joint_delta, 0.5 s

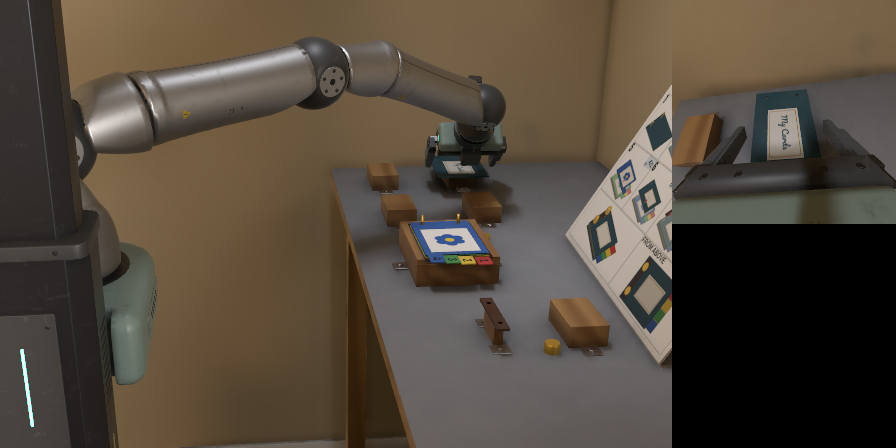R joints 61 79 6 33 50 49 95, 584 -638 51, 77 -5 -64, -7 -100 0, 110. Torso joints 462. Base. Camera -1010 -226 535, 93 -10 -35, -11 -99 0

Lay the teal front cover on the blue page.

R500510504499503492490500 B500500500
